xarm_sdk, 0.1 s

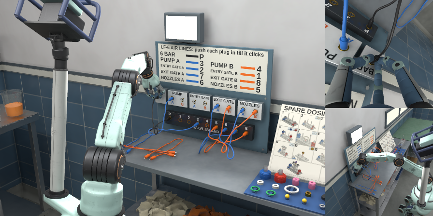R 626 413 1082, 48 14 -87, -27 96 0, 4, tips 0 -21 145, 3 3 146, -6 1 147. Base. Camera -728 -995 1677, 67 67 -32, 70 -71 -3
arm.set_servo_cartesian([626.3, 413.1, 1081.8, 179.9, 29.9, -164.5])
arm.set_gripper_position(26)
arm.move_thumb(0.0, -20.5, 144.9)
arm.move_index(3.0, 2.6, 146.1)
arm.move_middle(-6.0, 1.1, 147.1)
base.move(0.0, 0.0, 0.0)

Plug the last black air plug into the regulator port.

arm.set_servo_cartesian([624.1, 412.6, 1081.7, 180.1, 29.4, -164.4])
arm.set_gripper_position(163)
arm.move_thumb(0.0, -6.5, 136.9)
arm.move_index(-21.9, -12.4, 123.1)
arm.move_middle(22.1, -12.9, 123.1)
